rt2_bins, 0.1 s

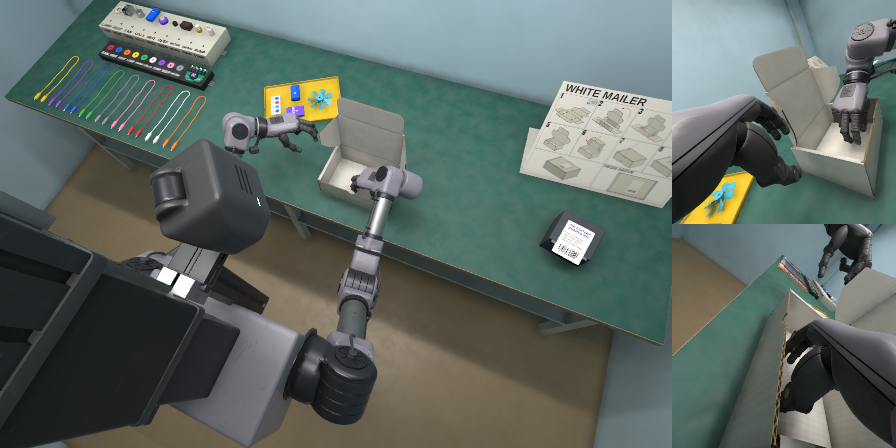R 587 -40 23, 6 16 -98, 18 97 17, 51, tips 13 13 124, 23 79 125, 5 80 125, -11 40 66, -27 38 59. L 625 172 162, 14 -47 -87, -66 61 -44, 49, tips 15 -15 125, 23 -79 125, 5 -79 125, -11 -40 66, -27 -38 59. Base. Camera 81 -269 1109, 31 23 -92, 39 -91 -10

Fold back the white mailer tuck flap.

0 128 128 128 128 128 128 105 128 128 128 128 128 128 128 128 128 128 128 128 128 128 128 129 128 140 119 125 132 122 128 128 128 128 128 128 128 128 128 128 128 128 128 128 128 128 128 128
